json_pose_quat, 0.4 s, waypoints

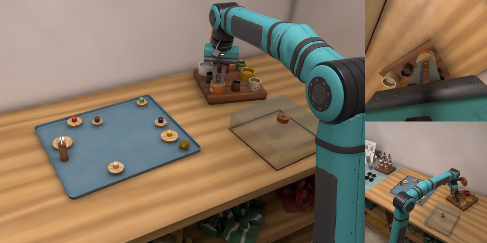R 785 152 82, 0 0 -100, 22 97 0, 15. Base. Camera -353 460 748, 80 -13 -59, -13 -99 4
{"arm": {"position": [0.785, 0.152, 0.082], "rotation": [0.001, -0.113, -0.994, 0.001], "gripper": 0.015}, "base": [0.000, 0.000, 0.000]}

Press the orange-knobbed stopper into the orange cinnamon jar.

{"arm": {"position": [0.785, 0.151, 0.063], "gripper": 0.000}}
